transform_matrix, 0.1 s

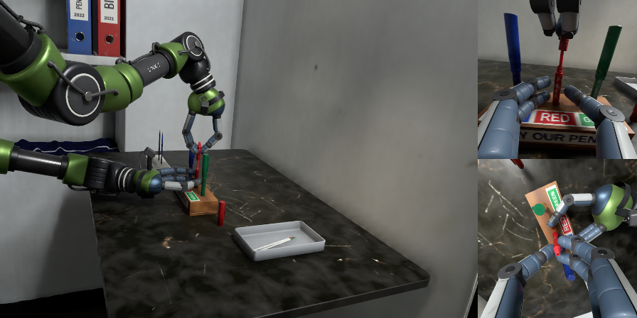R 569 202 902, -9 0 -100, -97 20 9, 0, tips 0 -10 145, 12 9 147, -12 5 145. L 559 197 819, 100 8 0, 8 -100 0, 18, tips 0 18 145, 12 -17 147, -12 -17 147. Base. Camera 347 -709 1161, 33 90 -29, 94 -31 9
right matrix: -0.204 -0.975 -0.090 0.569 -0.979 0.204 0.003 0.202 0.015 0.088 -0.996 0.902; gripper: 0.000; thumb: 0.000 -0.010 0.145; index: 0.012 0.009 0.147; middle: -0.012 0.005 0.145
left matrix: 0.003 0.084 0.996 0.559 0.002 -0.996 0.084 0.197 1.000 0.002 -0.003 0.819; gripper: 0.018; thumb: 0.000 0.018 0.145; index: 0.012 -0.017 0.147; middle: -0.012 -0.017 0.147
base: 0.000 0.000 0.000

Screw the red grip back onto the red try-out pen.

right matrix: -0.204 -0.975 -0.089 0.568 -0.979 0.204 0.004 0.202 0.015 0.088 -0.996 0.885; thumb: 0.000 -0.008 0.144; index: 0.012 0.004 0.145
left matrix: 0.002 0.084 0.996 0.560 0.002 -0.996 0.084 0.198 1.000 0.002 -0.002 0.818; index: 0.012 -0.018 0.147
